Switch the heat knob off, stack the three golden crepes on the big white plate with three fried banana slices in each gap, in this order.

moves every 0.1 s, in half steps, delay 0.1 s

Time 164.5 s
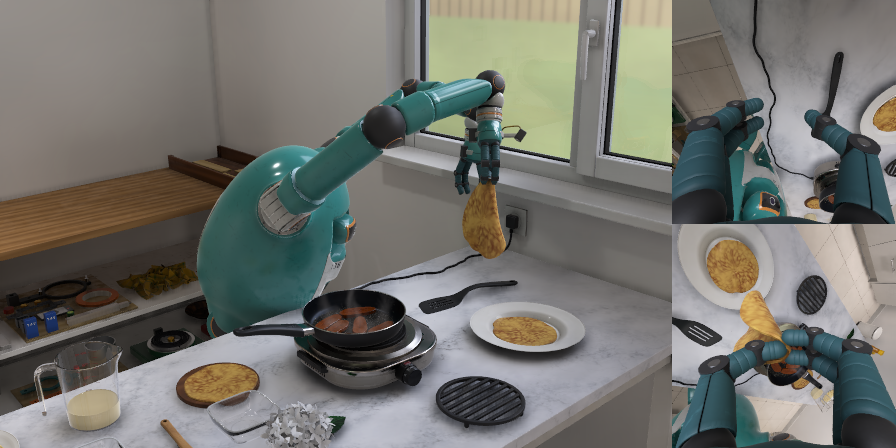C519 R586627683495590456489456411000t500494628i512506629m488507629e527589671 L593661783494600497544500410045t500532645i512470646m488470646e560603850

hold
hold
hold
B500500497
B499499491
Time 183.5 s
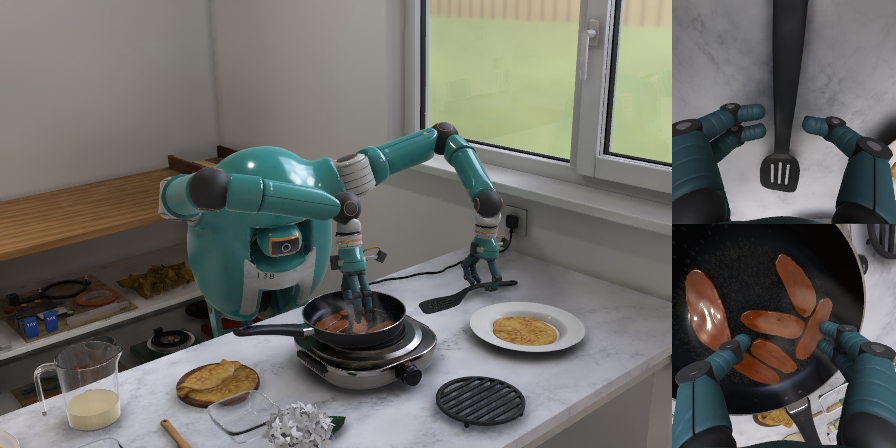C519 R509689652508596475529474408076t500453646i512546647m488546647e434615649 L595717742494600497548500412036t500527630i512474631m488474631e576628809

hold
Lt500499500i500501500m500501500
Lt500495500i500505500m500505500
hold
Lt500496500i500505500m500505500
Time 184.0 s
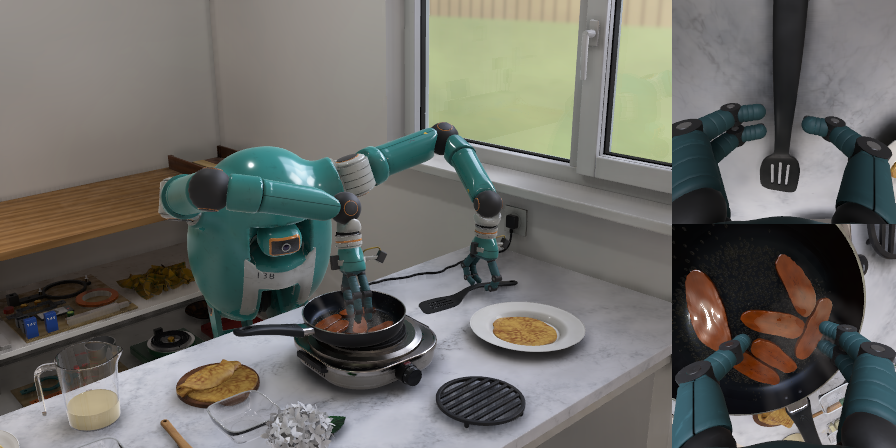C519 R509689652508596475529474408076t500453646i512546647m488546647e434615649 L595717742494600497548500412031t500524630i512476631m488477631e576628809

Lt500498500i500505500m500505500
Lt500498500i500505500m500505500
Lt500497500i500505500m500505500
Lt500496500i500505500m500505500
Lt500496500i500505500m500505500
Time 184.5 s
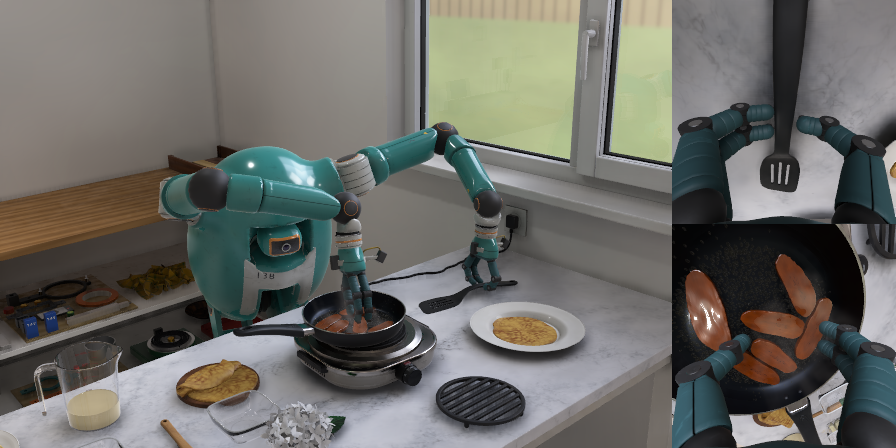C519 R509689652508596475529474408076t500453646i512546647m488546647e434615649 L595717742494600497548500412019t500520630i512483631m488484631e576628809

Lt500496500i500505500m500505500
Lt500500499i500501500m500501500
L500502500t500495496i500504497m500504497
Lt500490493i500508495m500508495
Lt500487492i500510494m500510494
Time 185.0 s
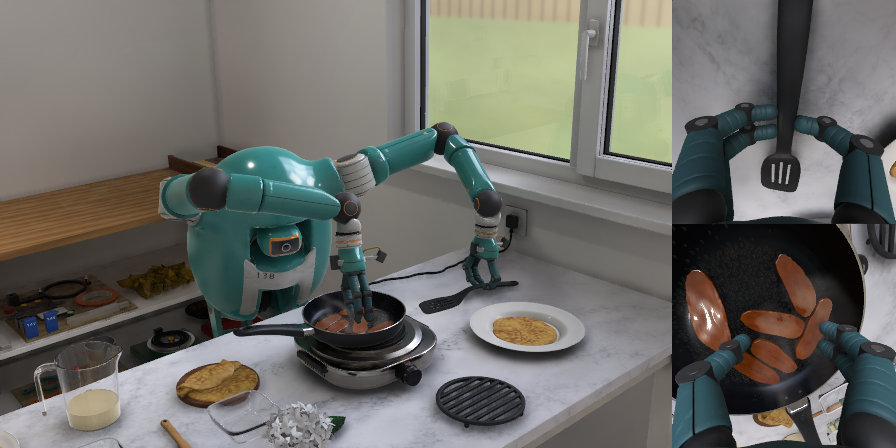C519 R509689652508596475529474408076t500453646i512546647m488546647e434615649 L595717742494600497548500412014t500518629i512487630m488487630e576628809

hold
Lt500487494i500511495m500511495
hold
hold
hold
